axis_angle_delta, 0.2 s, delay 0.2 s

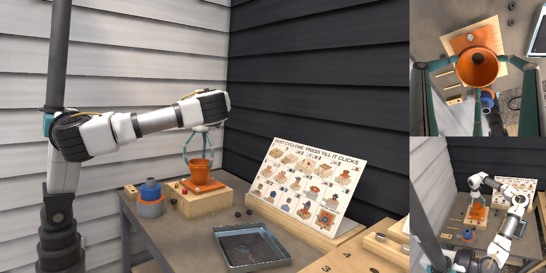R 589 -38 213, 0 -1 -100, -75 -66 1, 105, tips 0 -58 199, 51 30 200, -51 30 199. Base. Camera -25 -962 579, 55 81 -22, 83 -56 4

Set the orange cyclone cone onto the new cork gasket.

position: 0.0 0.0 -0.5; rotation: 0.21 -0.94 -0.28 0.1; gripper: 8.0; thumb: 0.0 0.7 0.0; index: -0.8 -0.5 0.0; middle: 1.0 -0.6 0.0
base: 0.0 0.0 0.0
